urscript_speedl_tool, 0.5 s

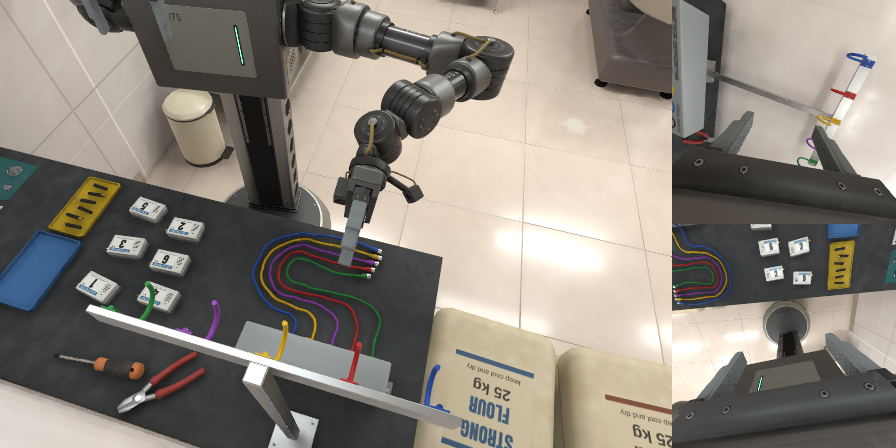R -360 413 696, 0 100 0, -99 0 14, 110. L 26 535 306, -26 22 -94, 1 -97 -23, 82. Base. Camera 879, 1 83 55, 100 -2 0

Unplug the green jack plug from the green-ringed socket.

speedl(in_tool([0.000, 0.000, 0.000, 0.00, 0.00, 0.00]), a=5) # right
rq_move(0) # right
speedl(in_tool([0.042, -0.170, 0.048, 0.27, -0.07, 1.17]), a=5) # left
rq_move(177) # left
set_base([0.000, 0.000, 0.000])
